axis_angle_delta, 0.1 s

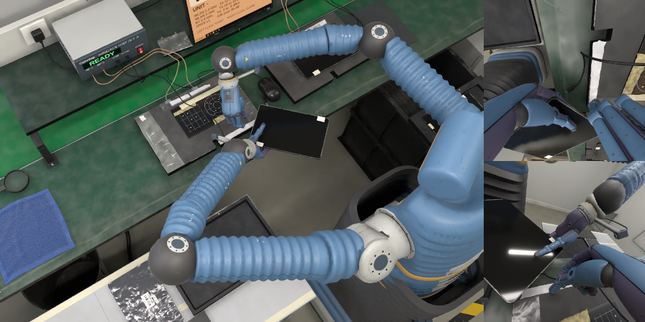R 659 234 80, -18 -25 -95, -77 64 -2, 4, tips 17 28 144, 15 59 142, 6 34 80, -9 31 70. L 593 203 87, 54 -81 -23, 40 1 92, 1, tips 12 -36 145, 24 -52 141, 11 -53 145, -10 -60 140. Camera -50 768 1678, 33 -25 -91, -54 -84 4

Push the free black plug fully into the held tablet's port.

right position: -1.0 0.0 0.0; rotation: 0.51 -0.58 -0.63 4.0; gripper: 0.4; thumb: -0.1 -0.3 -0.1; index: 0.0 -0.1 0.0; middle: -0.1 0.1 0.1; ring: 0.0 0.0 0.0
left position: -2.9 1.0 -0.3; rotation: -0.47 0.86 -0.21 4.9; gripper: 0.0; thumb: 1.1 -4.2 -1.1; index: -0.3 1.1 -0.5; middle: -0.7 2.4 -1.5; ring: 0.0 1.7 -0.7
